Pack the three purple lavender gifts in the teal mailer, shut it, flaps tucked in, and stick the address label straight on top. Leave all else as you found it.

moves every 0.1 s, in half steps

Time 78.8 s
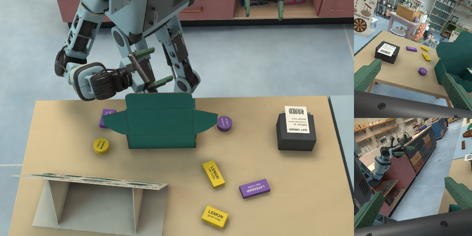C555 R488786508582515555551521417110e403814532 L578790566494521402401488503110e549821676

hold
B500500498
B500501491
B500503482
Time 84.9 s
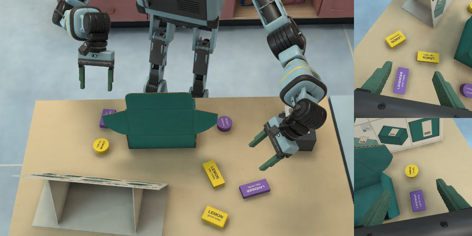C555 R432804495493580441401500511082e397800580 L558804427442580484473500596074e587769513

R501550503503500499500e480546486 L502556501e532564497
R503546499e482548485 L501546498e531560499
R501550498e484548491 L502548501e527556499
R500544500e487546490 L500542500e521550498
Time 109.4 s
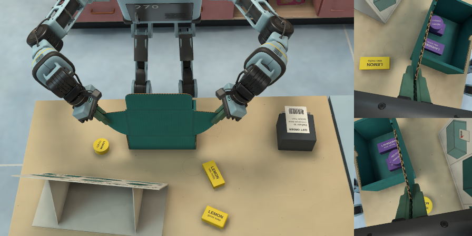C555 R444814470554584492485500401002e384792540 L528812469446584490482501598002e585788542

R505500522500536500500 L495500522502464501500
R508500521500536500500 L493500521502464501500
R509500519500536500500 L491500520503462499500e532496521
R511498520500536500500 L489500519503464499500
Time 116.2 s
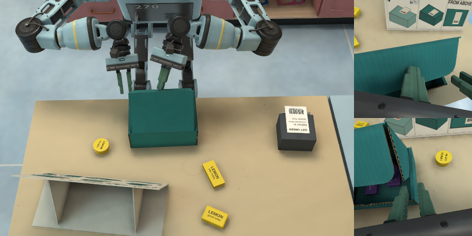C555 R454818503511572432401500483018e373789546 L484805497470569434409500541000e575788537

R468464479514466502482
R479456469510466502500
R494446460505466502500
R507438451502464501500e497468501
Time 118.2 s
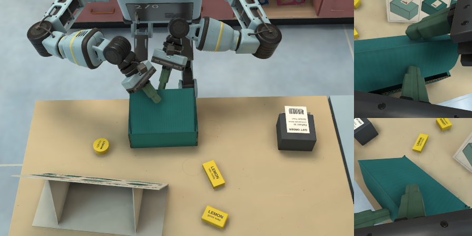C555 R485809487557574463446500416000e385787539 L485814502471569434408500539000e576793538

R500520520e489504506 L502540495
R500520520e489504506 L503538493
R500516515e494504504 L502530495
hold
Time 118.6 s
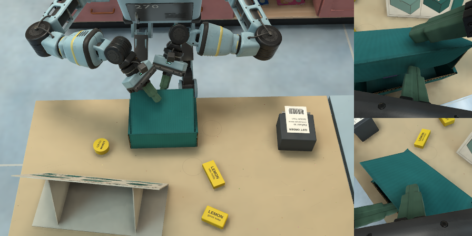C555 R484813490557574463445500416000e383788540 L485820502471569434408500539000e577796539

L502504496500498500500
R500502500 L502504496
hold
hold
R500514504502502501500 L503516499500500500500
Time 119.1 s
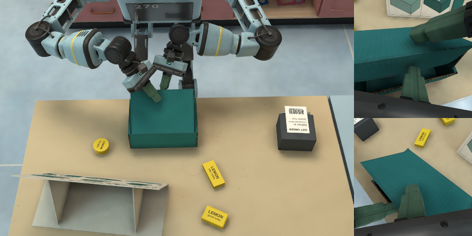C555 R484813490557574463445500416000e383788540 L485821502472569434408500539000e577796539

R500526509 L505528502500502500500
R501530512499502502500 L504532506
R501528512 L504524511
R500532513 L512504521501498498500
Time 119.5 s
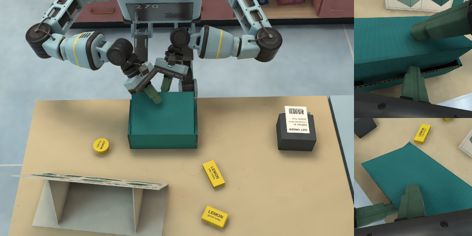C555 R485818492556574462444499417000e383791540 L486827505471570435408499540000e578800541

R500540515 L522484530503494497500
R499546513502500501500 L529470533503492497500
R498542508 L537470534503492497500
R499534506 L559470520505490498500
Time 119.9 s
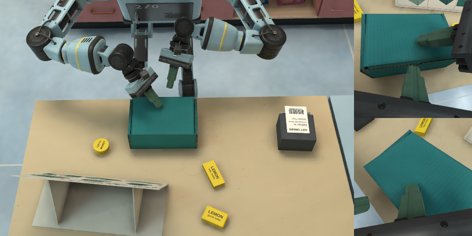C555 R485826495556574462444500417000e382796542 L492822512475571435407500536000e581797541

R500528504 L582468502505488498500e568472529
R501526503 L598468492502490496500e579468543
R501518503 L602472487500494491536e580472552
R500492500 L599482481495502482500e574478556
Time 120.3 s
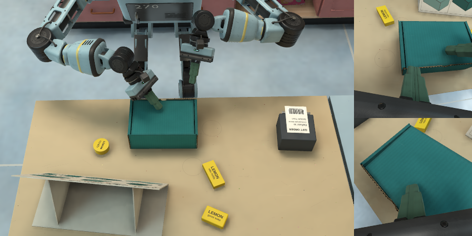C555 R485830495556574462444500417000e381798542 L515814510483573434405505530006e597791550

R495470498 L590494475491510476500e566482557
R474450484 L577502476488518473500
R449448472499498497500 L564508476488520473500
R430460461499496497500e454476523 L555510477488522473500
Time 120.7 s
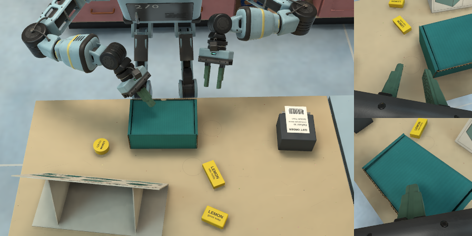C555 R477821491557574463445500417000e377794544 L531815505489570430413527541036e610788562

R421472457499496497500e455480526 L553510476486522472500
R421476457499496497500 L555510477486520472500
R419476456 L556510477487522470500
R421478457498498499500 L554510478488522473500
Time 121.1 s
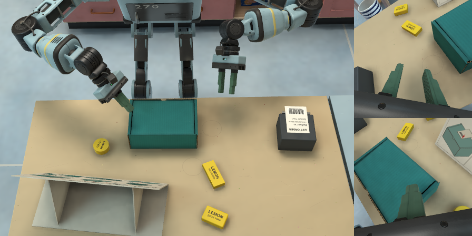C555 R459816481559573464447501415000e369791549 L543817500491565425429549550036e617788572

R417478456496496498500 L555510477488522473500
R419480456 L555510477486522472500
R424480459499498497500 L552510478486520472500
R441484466499498497500 L554510478488520473500
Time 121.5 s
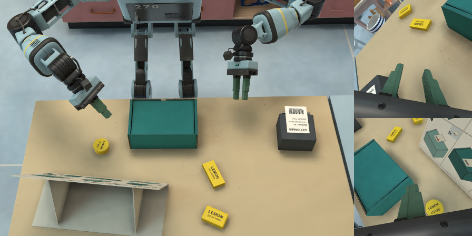C555 R442811472561571464449500414000e364790552 L554820495492560420450567555036e622787582

R459490479 L555508477488522473500
R481494489 L555508477486522472500
R494498495 L554510478486522472500
L553510480488522473500
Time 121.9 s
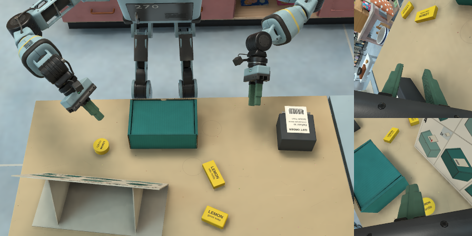C555 R439810470561571465450500414000e364790553 L566822490491554416475580554036e625787590

L552508478488522473500
L552508478486522472500
L551510479488520473500
L541508483490516478500
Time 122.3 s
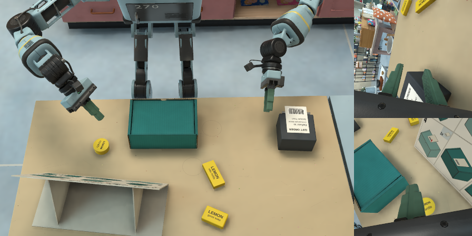C555 R439810470561571465450500414000e364790553 L577824485488548413501587549036e627786596

L527504488493512486500
L513502495496506494500
L505500498
hold
